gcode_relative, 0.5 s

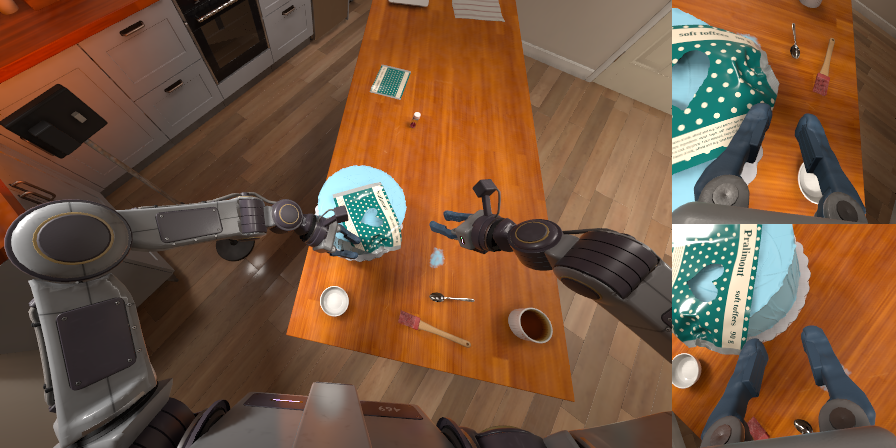R 418 -225 260, 50 41 -77, 64 -77 0, 28. L 359 -26 215, -14 -82 -55, -99 15 3, 20. Base. Camera 216 4 727, 36 2 -93, 6 -100 0

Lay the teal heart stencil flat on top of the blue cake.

T2 G91 G1 X-16.0 Y12.7 Z-5.7 A-4.1 B-19.0 C-0.1 S50.3
